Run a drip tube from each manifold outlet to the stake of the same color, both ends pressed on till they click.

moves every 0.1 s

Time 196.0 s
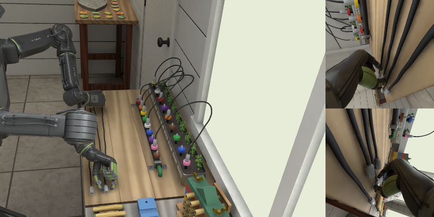C532 R469733486520562424597500525010t514529624i515564625m506544574r490540566l478539560e454653459 L440732617481561577403500476013t511475625i515437625m506456574r490460566l479461559e399655630

L500500501t513490499
L501498499t512488498
L502498497
L502500496t510489497
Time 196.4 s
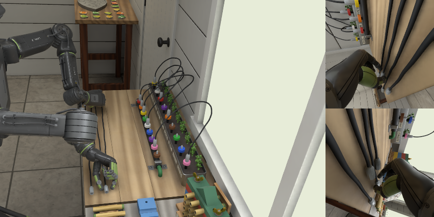C532 R469733486520561424597500525011t514529624i515565625m506544574r490540566l478539560e454653459 L440731617481561577403499476008t516470625i515437625m506456574r490460566l479461559e399655630

Rt503500500
L500500498
Ri499501500
hold
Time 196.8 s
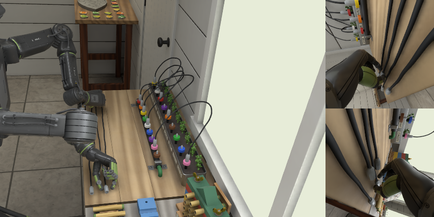C532 R469733486520561424597500525011t514529624i515565625m506544574r490540566l478539560e454653459 L440731616481561577403499476006t516467624i515437625m506456574r490460566l479461559e399655630

Rt503500501
R499499501t501504500i500496500 Lt501499500i500505500
R498499502t501505500 Lt499501500
R499499502t501506500i501495500 L500501499i500505500
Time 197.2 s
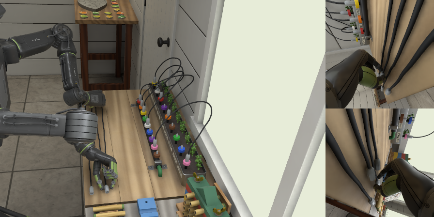C532 R469733487520562424597500525006t514532624i515562625m506543574r490540566l478539560e454653460 L440731616481562576403500476005t514468624i516441626m506456574r490460566l479461559e400655630

R499499501t501505500i501495500 Li501505500
Rt501505500i501495500 Lt501500500i501505500
Rt500501500i500497500 Lt502497500i501504499
Rt501507498i501493498m500500499 Lt502489498i501511496m500500498r500500498l500500499
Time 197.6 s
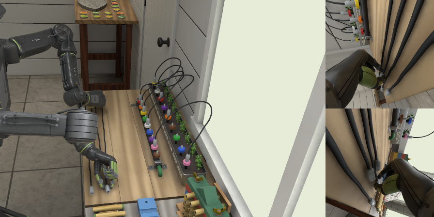C532 R469733487520562424597500525003t515534625i516560626m506543574r490540566l478539560e454653460 L440732616481562576403500476004t514469624i516444626m506456574r490460566l479461559e400655630

R499500499t501513495i502487495m500500497r500500497l501500497 Lt503482495i503517493m500500497r500500497l500500497
Rt501511496i502490496 L499500500m500500497
Rt501507497i501492497m500500497r500500497 Lt503489497i502510497m500500497r500500497l500500497
Rt501507498m500500497r500500497l501501497 Lt502492498i500506498m500500497r500500497
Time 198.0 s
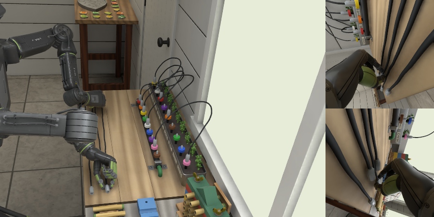C532 R469733487520562424597500525002t515535624i516560625m506544571r490540563l479539557e454653460 L440732616481562576403500476001t513467624i517446626m506456570r490460562l479461556e400656630

Rm500500497 L499499500i500507498r500499498l500499498
Rm500500497r500500497 Ll500499500
Rm500500497r500500497l500500498
hold
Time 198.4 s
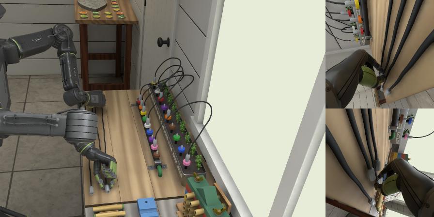C532 R469733487520562424597500525002t515535624i516560625m506544567r490540559l479540554e454653460 L440732616481562576403500476001t513467624i516445626m506456568r491459561l479460555e400655630

Rm500500497r500501498l500500498
hold
Rm500500497r500501499l500501499
hold
Rm500501498r499501499l500501499 Li501508497m500500501r499500501
Lt502494499i500504498m500500502r499500502l500501501
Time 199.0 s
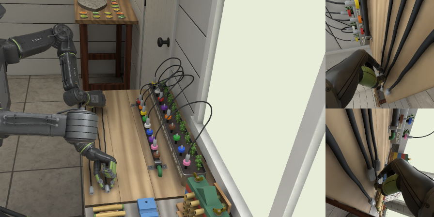C532 R469733487520562424597500525002t515535624i516560625m507544563r490541557l479541552e454653460 L440731616481562576403500476001t514467624i516445626m506456568r490459561l479460555e400655630

Lt501500499i499496499r500501503l500500502
Rr500501499 Lt501504500i499491500m500499503r500501504l500500502
Li499491500m500500502l500500502
L500499499t501505501i499492500m500500502r500500502
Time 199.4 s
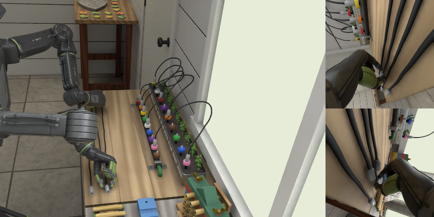C532 R469733487520561424597500525002t515535624i516560625m507545563r490542556l478541551e454653460 L440732616481562576403500476008t514469624i515437625m506456572r490460565l478460558e399655630

Rt501509497i501491497l500501500 Lt502504501i500497500m500500502r500500501
Rt501508498i501492498r500501500 Lm500500502l501500501
Ri501491497 L499499499
Rt501507498i501492498
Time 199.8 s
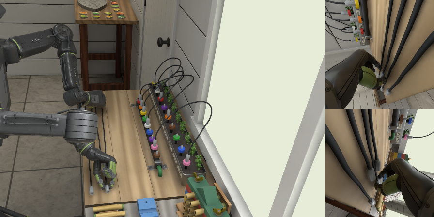C532 R469733487520562424597500525002t515535624i516559625m507545563r490543556l478542551e454653460 L440731616481562576403500476011t514471624i515435625m506456574r490460566l479460559e400655630

Lt503502500l500501501
L498499502
Rt501510497i502490497 L498499504
Rt501509497i502491497 L498500503
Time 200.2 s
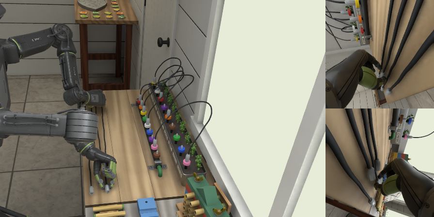C532 R469733487520562424597500525002t515535624i516559626m507545563r490543556l478542551e454653460 L440731617481562576403500476012t515472624i515435625m506456574r490460566l479461560e399655630

Rt501508498i501492497
Rt501509497i501490496
Rt501511497i502488496
Rt501508497i502491497r500500499 Lt501496500i500505500
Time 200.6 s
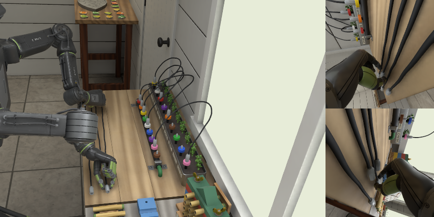C532 R469733487520562424597500525002t515535624i516559625m507545563r490543556l478542551e454653460 L440731617481562576403500476012t515472624i515435625m506456574r490460566l479461560e399655630

Lt500496500
Rt501510497i501490497 Lt500496500i500505500
Rt502512497i502488496 Lt500495500i500505500
Rt501514496i502486495 Li501505500
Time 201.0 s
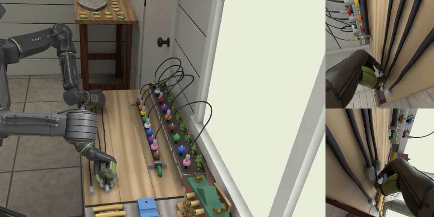C532 R469733487520562424597500525002t515535624i516559625m507545563r490543556l478542551e454653460 L440731617481562576403500476006t514469624i516440626m506456574r490460566l479461560e399655630

Rt501512497i502488496 Lt501495500i501506500
Rt501513496i502486495 Lt502496499i501505499
Rt501508497i501491497 L499500500t502488497i502512496m500500498r500500498l500499498
Rt501507498i501492498 Lt503480493i503519492m500500497r500500497l501500497
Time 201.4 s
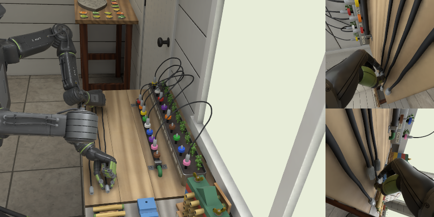C532 R469733487520562424597500525002t515535624i516559625m507545563r490543556l478542551e454653460 L440732617481562576403500476003t513468625i516444626m506456573r490460565l478461559e399655630

Lt503478493i503521492m500500497l501499497
Li504520492m500500497r500500497l501499497
Rt501510497i502490497 Lm500500497r500500497
Rt501507498i502492497 L498505498499501501500m500500497l500500498
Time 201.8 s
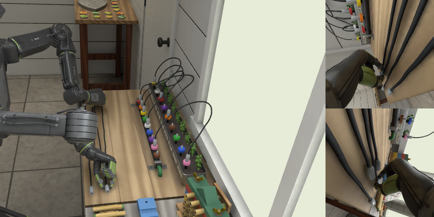C532 R469733487520562424597500525002t515535624i516559625m507545563r490543556l478542551e454653460 L440730618482561577403501476000t510465624i522445626m506456569r490460561l479460555e398655631

L498505498m500500497r500500497l500500498
Rt501509497i501490497
Rt501511496i502488496 Lm500500497r500499497l500499498
Rt501513495i502487495
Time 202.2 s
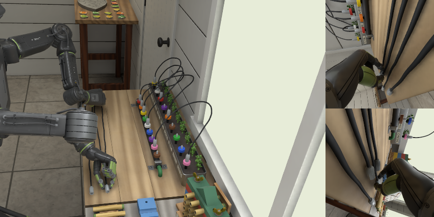C532 R469733487520562424597500525002t515535624i516559625m507545563r490543556l478542551e454653460 L440730618482561577403501476000t510465624i522446626m506456566r490460558l478459553e399655630

Rt502516495i503484494 Lt506482494i497517492m500500497l500499498
Rt502517494i503482493 L498502499t507484495i497515493r500499499
L499497500t507486496i498514494m500499498
L502489500t506489497i502513495r500499499
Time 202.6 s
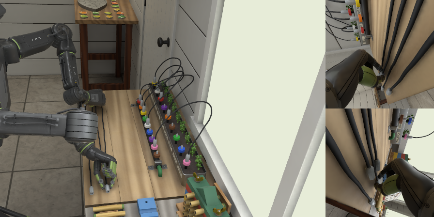C532 R469733487520561424597500525001t515536624i516559625m507545563r490543556l478542551e454653460 L440730617482562577403500477002t513466624i516443626m506455563r490459557l478459551e398655631

L504486500t502489497r499499499
L514489501
L526494503t499488497r499499499
L531499504t499490497i502510497e513497490
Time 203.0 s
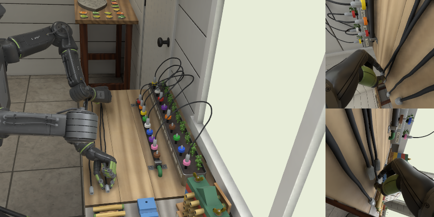C532 R469733487520561424597500525001t515536624i516559625m507545563r490543556l478542551e454653460 L448727618481562576403500476003t512468625i516444626m506455563r489458556l478458551e399653630

L528503503t501493498i501506498m500500501r500500501e512501491
L518507502t501491498i501507498m500501502l501500501e508507494
L506510500t501491497i501509497r500500502e502512499
L500508500t501490497r500500501e499512501
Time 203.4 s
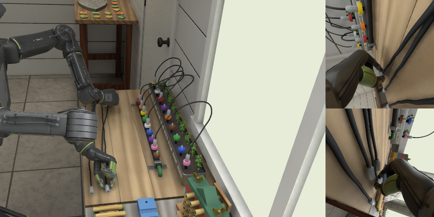C532 R469733487520561424597500525001t515536624i516559625m507545563r490543556l478542551e454653460 L455731619481562576403500477003t511467624i516444626m507456565r490458558l479458552e403655627

L499504500i502510497e499508501
Lr500500499e500504501
Lm500499499
Lr500499499l500500499
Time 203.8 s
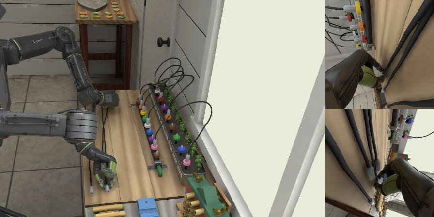C532 R469733487520561424597500525001t515536624i516559625m507545563r490543556l478542551e454653460 L455732619482562577403500477003t510467624i517444626m506455564r490458557l479458552e402657628

Lt501490497i501510496
L499500499
Lt502489497i501511496m500500499r500500499
hold
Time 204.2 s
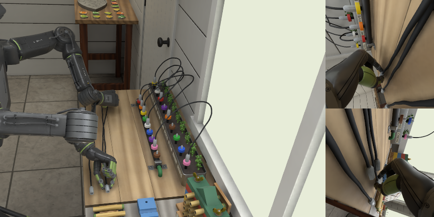C532 R469733487520561424597500525001t515536624i516559625m507545563r490543556l478542551e454653460 L455732619482562576403500477003t509467624i516444626m507455564r490457557l478458551e402657628

Lt502493499i501506498
L501499500t500499500i500501500m500500501r500500501
Lt500502500i500498500
L502499500t500503500i500496500
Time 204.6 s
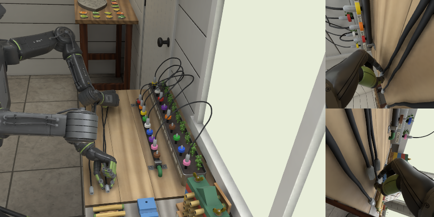C532 R469733487520561424597500525001t515536624i516559625m507545563r490543556l478542551e454653460 L455732619482562577403500477005t509469624i516443626m507455564r490457557l478458551e402657627

Lt501506499i499492499m500501502r500500501l500501501
Lt504505500i499491500m500502504r500500503l501502503
Lt505501500i499494500m500501503r500500504l501502505
Lm500502504r500502506l500500504
